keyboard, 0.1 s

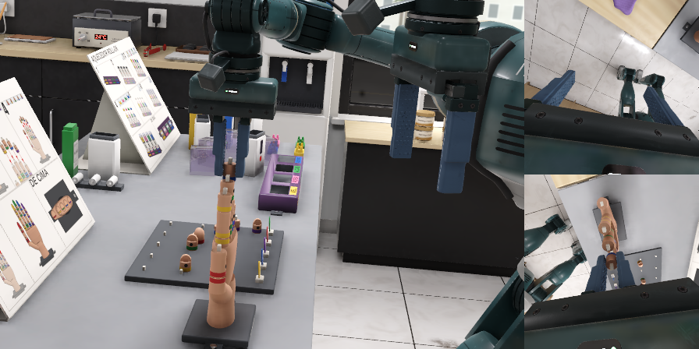R -25 282 1054, 0 100 1, -100 0 9, 17. L 164 180 739, 0 100 0, -19 0 98, 110. Base. Camera 512, 2 27 96, 100 -7 0

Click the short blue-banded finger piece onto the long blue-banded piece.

R> f4 s1 x16
